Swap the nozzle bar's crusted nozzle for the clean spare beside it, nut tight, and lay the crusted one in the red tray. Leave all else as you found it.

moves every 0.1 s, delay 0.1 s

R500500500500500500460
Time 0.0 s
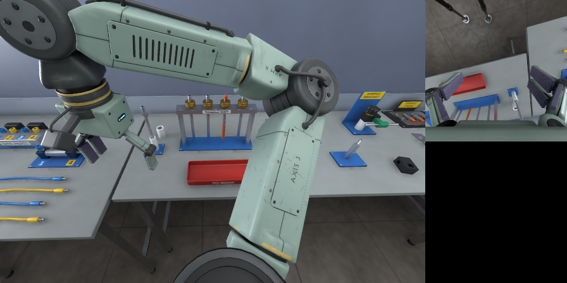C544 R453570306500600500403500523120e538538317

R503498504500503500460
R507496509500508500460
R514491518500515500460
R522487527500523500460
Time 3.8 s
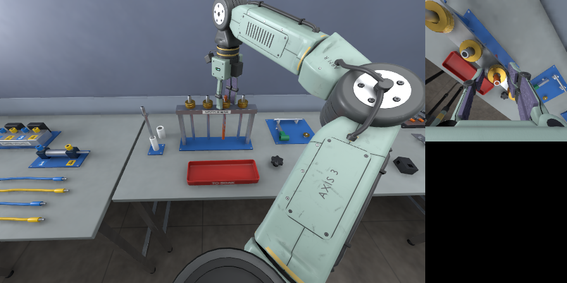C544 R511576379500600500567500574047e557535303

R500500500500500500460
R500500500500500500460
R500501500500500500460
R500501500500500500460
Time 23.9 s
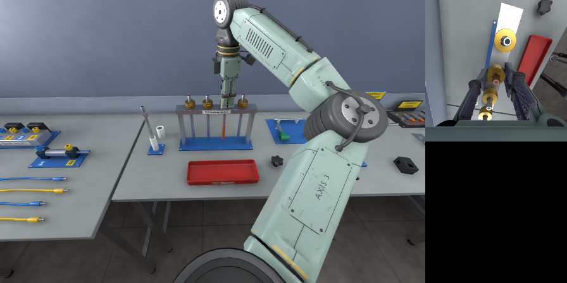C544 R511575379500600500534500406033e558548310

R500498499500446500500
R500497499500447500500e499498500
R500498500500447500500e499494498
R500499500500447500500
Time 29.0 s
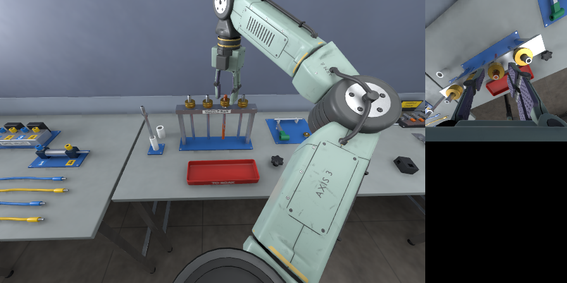C544 R511572379500600500588500452047e556541307

R500507500
R500503500
hold
hold
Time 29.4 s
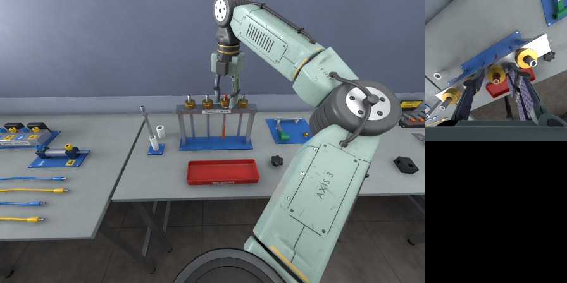C544 R511575379500600500588500452047e558543308

R500500500500500500460
R500500500500500500460
R500500500500500500460
R500500500500500500460
R500500500500500500465
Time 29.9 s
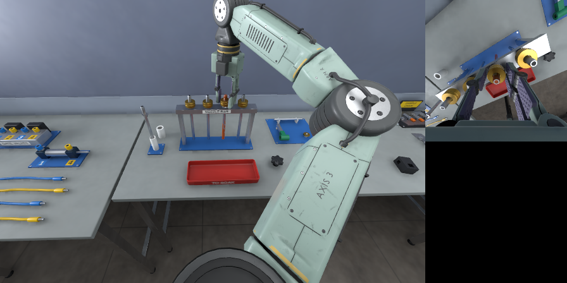C544 R511575379500600500588500452035e558543308

R500500500
hold
hold
hold
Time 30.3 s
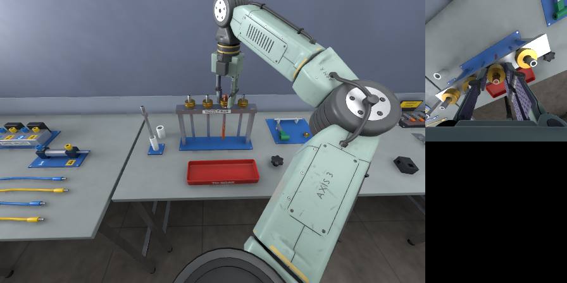C544 R511575379500600500588500452033e558543308

hold
R500499500
R500497500500497500500
R500497500500481500500
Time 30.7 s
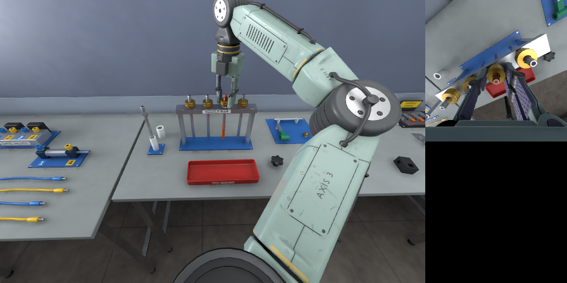C544 R511575379500600500588500452033e558543308

R500497500500463500500e500505503
R500497500500454500500
R500498500501454500500e500506504
R500501500500471500500
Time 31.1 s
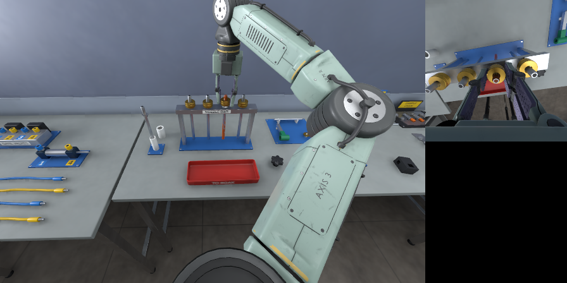C544 R511574379500600500600500494033e558546309

hold
hold
hold
R500495500
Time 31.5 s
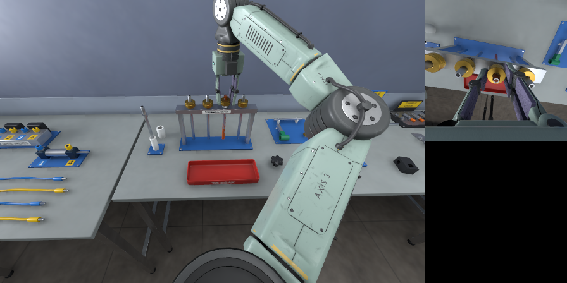C544 R511574379500600500598500519033e558547309

R500490500
R500483500
R500478499
R499479499
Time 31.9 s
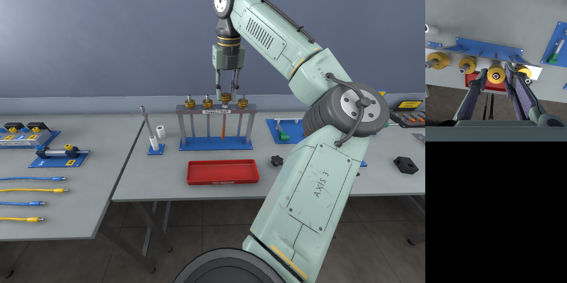C544 R511569379500600500598500519033e556545310

R497483497500499500500e494489498
R489490490500497500500e498491496
R481494481500496500500
R472497471500494500500
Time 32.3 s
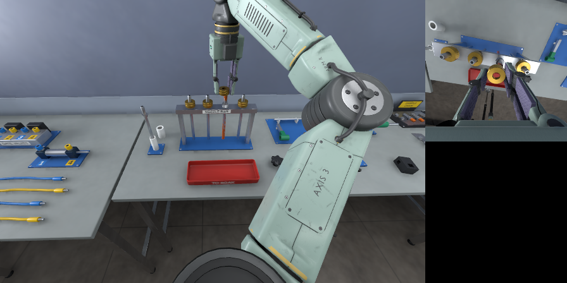C544 R508563376500600500598500522033e554541309

R466499465500493500500e504498495
R465502464500492500500e502497497
R464505464499492500500e499498500
R463511468499492501500e497502504
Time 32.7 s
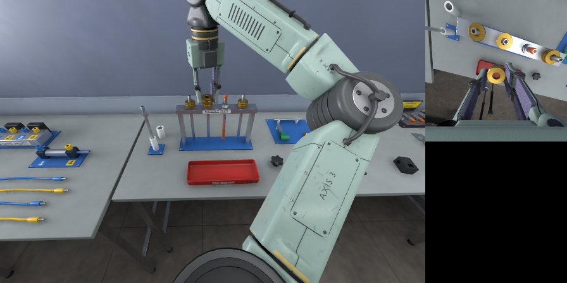C544 R493563361501600501595499532033e556540307

R463518472499492501500e495505507
R463525475499492501500e493508510
R463530478499492500500e491510512
R463533479499492500500e488510514
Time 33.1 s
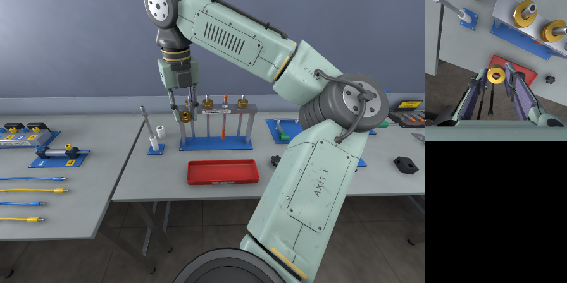C544 R478572349500600500590500543033e554541310

R464533480500492500500e487510515
R467534482500491501500e487512515
R472537485500491501500e489515514
R482542490500492501500e494520512
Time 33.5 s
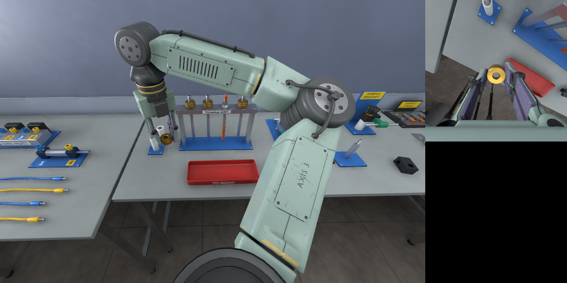C544 R463587341501600500584499555033e548546316

R490546494500492501500e500523509
R497549498500492501500e504523506
R499549500500493500500
R500542500500494500500
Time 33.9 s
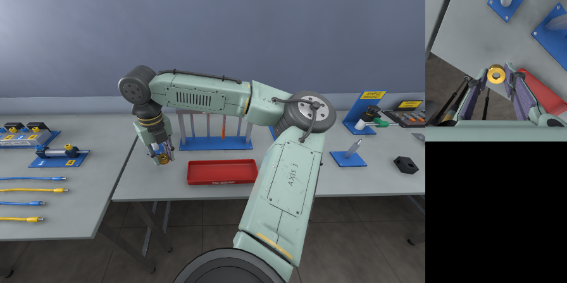C544 R459607339500600500577500564033e547555320

R500535500500496500500
R501525500500498500500e503510501
R500518500
R500509500
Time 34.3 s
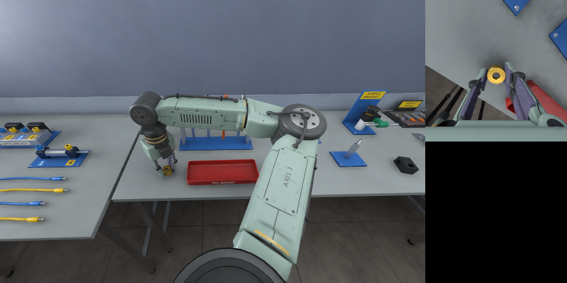C544 R459621339500600500573500568033e548563322

R500506500500500500515
hold
R500501500
hold
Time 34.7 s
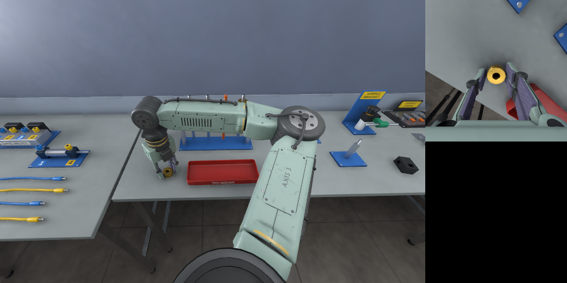C544 R459624339500600500573500568043e548564323

hold
hold
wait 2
R500494500
R500488500
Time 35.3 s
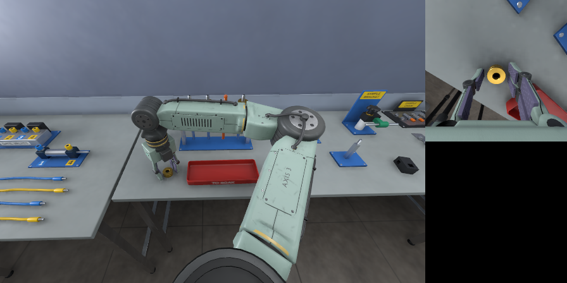C544 R459624339500600500573500568048e548565323

R502478501502501500500
R505470502504502500488e504482493
R510464503508505501500e510476487
R517462506513509501500e517474481
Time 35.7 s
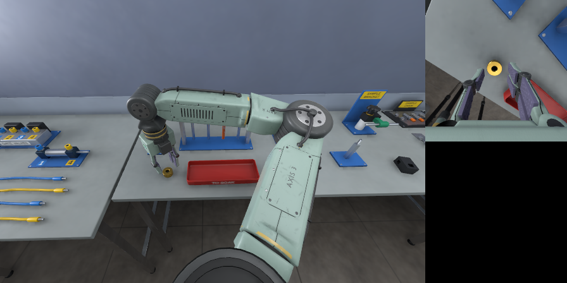C544 R460613339500600504575497566045e548560321

R522462508518511501500e521474476
R524463510520512502500e522476473
R526463510521513503500e524478470
R526463510521513504500e524482469
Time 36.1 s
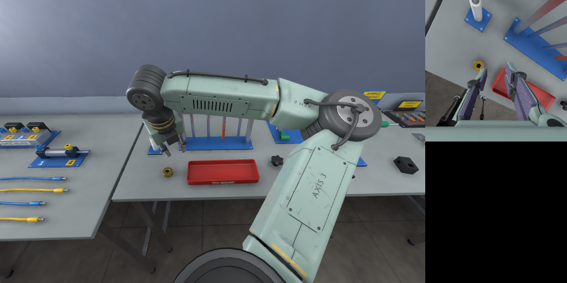C544 R470597343500595531585484550036e557549311

R526462510522513505500e524486468
R526463510521512506500e523492469
R529465512522511507500
R531470515522511508500
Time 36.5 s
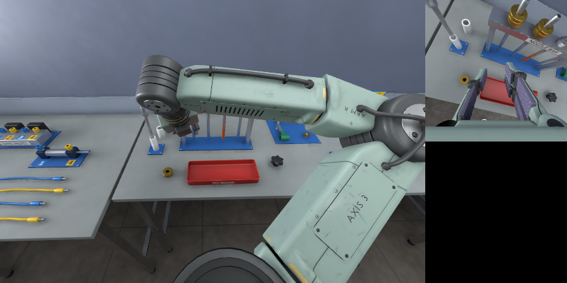C544 R481580347501580559594479527036e568543297

R534478518521510509500
R537483520521509509500
R539486521522508510500
R537488522521507510500
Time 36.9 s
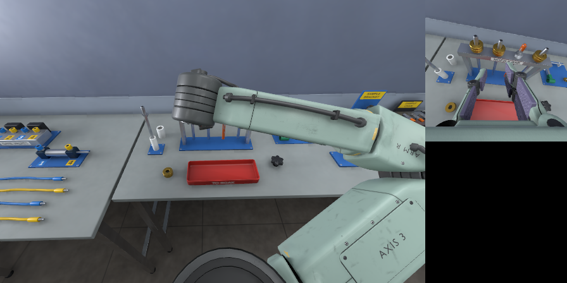C544 R497571355502558582599487507036e580550284

R533492523518506509500
R527495525515505507500
R516502527509503504500
R508507529504501502500
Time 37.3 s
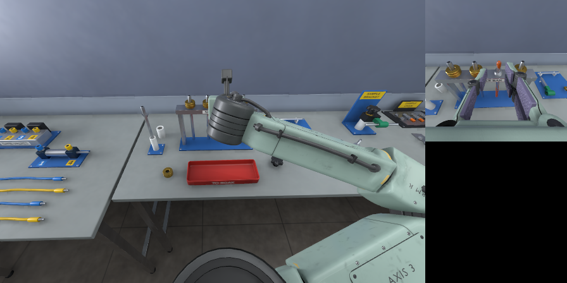C544 R510568365503536593600499497036e588566274

R502509526
R500507520501500500500
R500505513
R500503507500500500464
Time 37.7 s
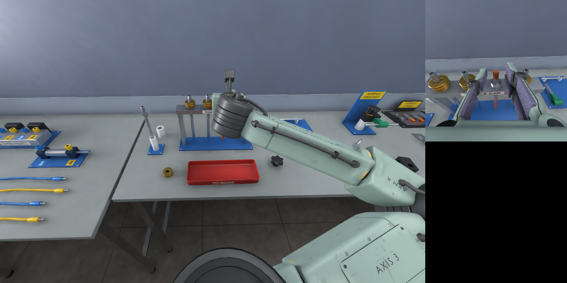C544 R511571376503534594600500497036e588570277

R500501503
hold
hold
hold
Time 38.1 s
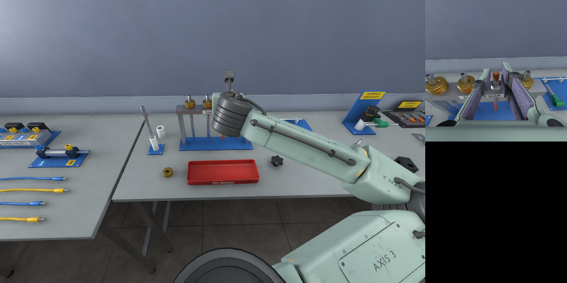C544 R511571377503534594600500497018e587571279

hold
hold
hold
hold
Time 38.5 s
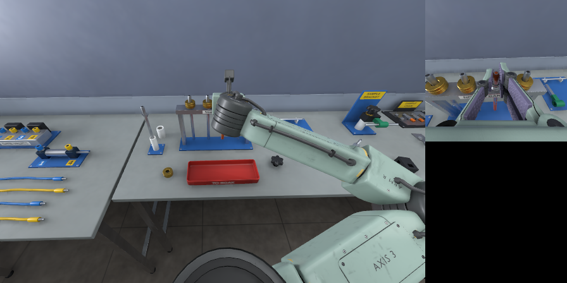C544 R511571377503534594600500497011e587571279

hold
hold
hold
R499494500
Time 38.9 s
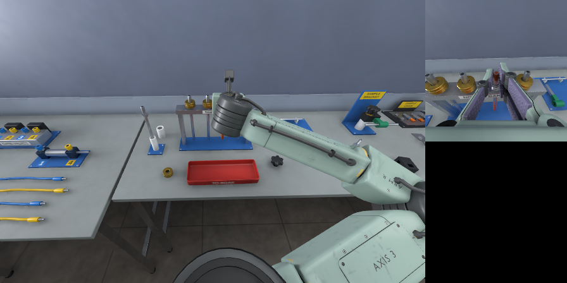C544 R511571377503534594600500497010e587571279

R499487500
R499476500
R499468500
R499462500
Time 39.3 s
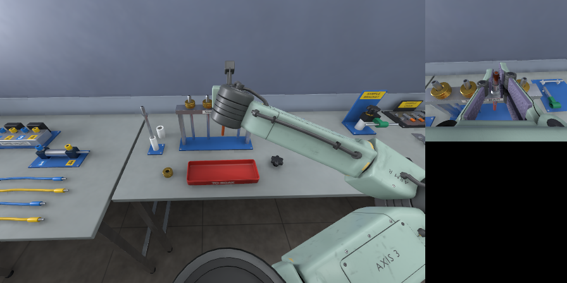C544 R511565377503534594600500497010e587568279

R499460500e495476499
R499459500
R499459500
R499459500
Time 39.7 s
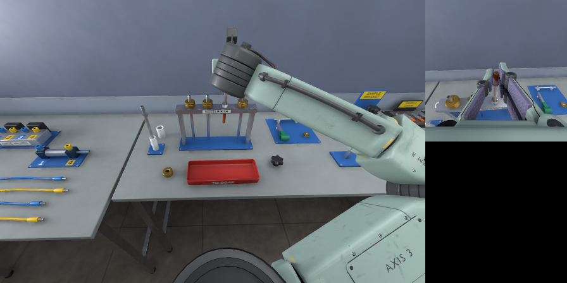C544 R511547377503535594600499497010e584557279

R499461500
R500464500
R500469499
R500477496
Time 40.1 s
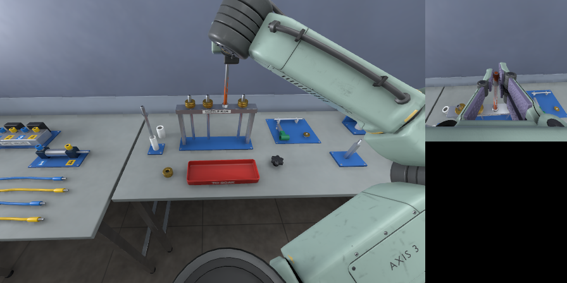C544 R511532377503535594600499497010e581549280

R500486490
R502495479499501501500
R503502469498503502500
R505512467494506506500e505496484
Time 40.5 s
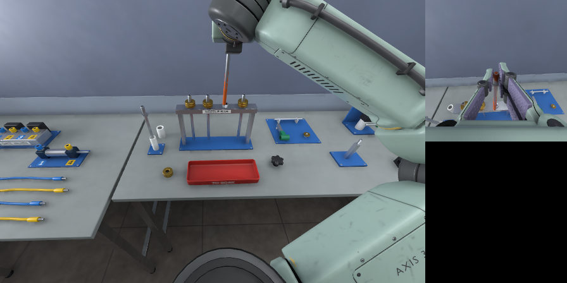C544 R511527370503535594600501496010e581546278

R507522470490510510500
R510530475487514513500
R511536477485516514500
R511537479484516515500
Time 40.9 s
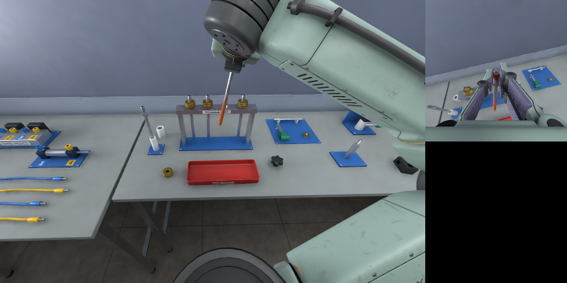C544 R514537358511549586597515480010e583546273

R510537479484516515500e501500497
R510536480484516515500e502502496
R510535480484516515500e503505497
R510535481484516515500e505509497
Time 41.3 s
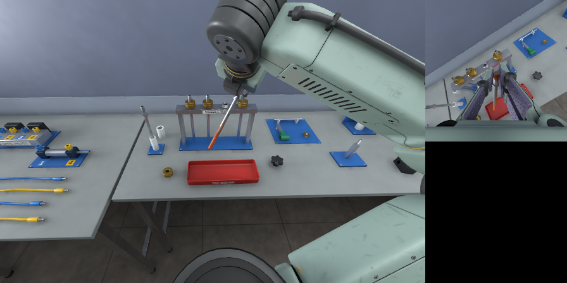C544 R519552349515570569584527453010e583546272

R510537483484516515500e505504489
R509538488484515515500e504499485
R509538492484515515500e505505490
R508539494485516515500e506514498
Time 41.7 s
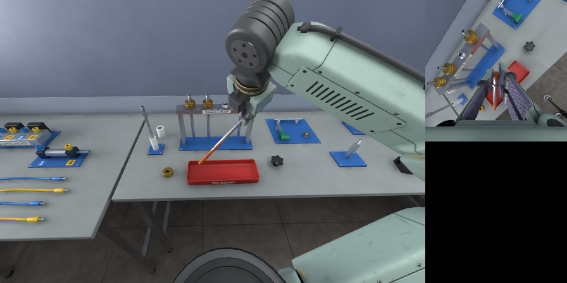C544 R523569343511587547563530429010e585548268

R508540496485516515500e507521501
R508541497484516515500e507522501
R508540497485515515500e507525500
R507539497485515515500e507527499
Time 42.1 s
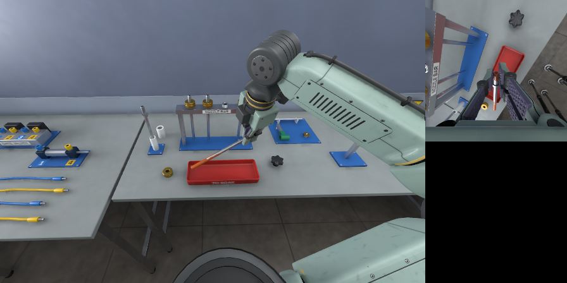C544 R526586341499597524538523410010e588556267

R507540496485516515500e507529497
R508538497485515515500e506529496
R507534497487514514500e505527494
R505525498490510510500
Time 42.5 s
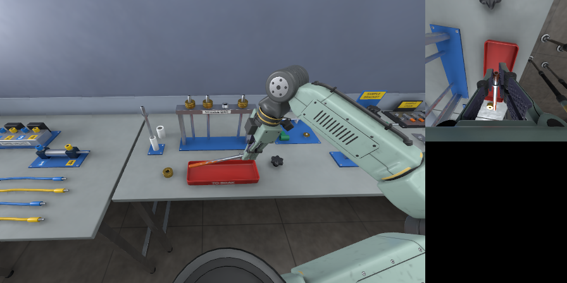C544 R530603340480598505513507401010e591568266

R503517499494507506500
R501507499497503503500
R500502499499501501500
hold
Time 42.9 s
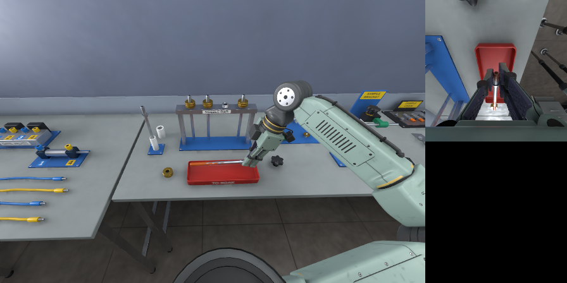C544 R531609339472596499504500400010e592575265

hold
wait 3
R501503500
R501508500
R502514501
